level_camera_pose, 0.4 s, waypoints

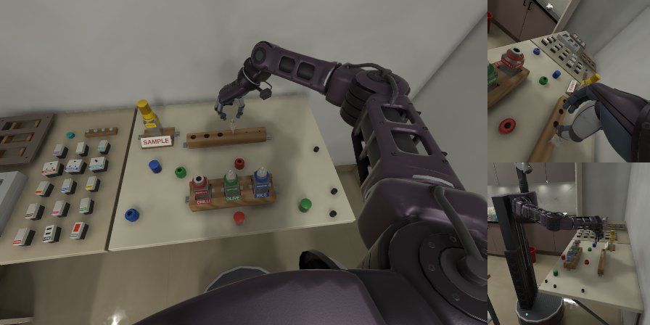R -40 473 472, 0 100 -1, -100 0 -4, 30, tips 12 18 104, 20 60 105, 6 61 105, -8 34 56, -18 32 50. Base. Head -19 58. Camera 660, 0 84 54, 100 0 0
R490618368500600499400500496030t500500500i500500500m500500500r500500500l500500500 B500500500 E500500

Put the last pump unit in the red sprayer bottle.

R490631380501600500401501510030l500500499 E501500
